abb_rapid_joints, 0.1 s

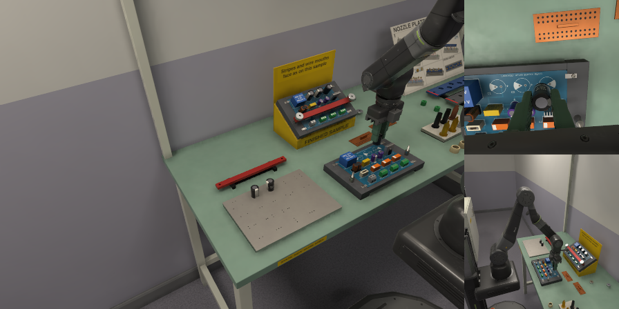R joints 6 33 106 0 41 -7, 443 -106 71, 0 0 -100, 2 -100 0, 23. Torso joints 506. Base. Camera -99 684 693, 72 -33 -61, -48 -88 -8
MoveAbsJ [6.1,33.4,106.0,0.3,40.7,-7.3], vmax, fine, tool0;
g_MoveTo 23.4;
Set_torso [505.7];
Set_base [0.0,0.0,0.0];

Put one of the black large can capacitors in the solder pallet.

MoveAbsJ [7.2,35.6,106.3,-0.4,38.3,-6.7], vmax, fine, tool0;
g_MoveTo 0.3;
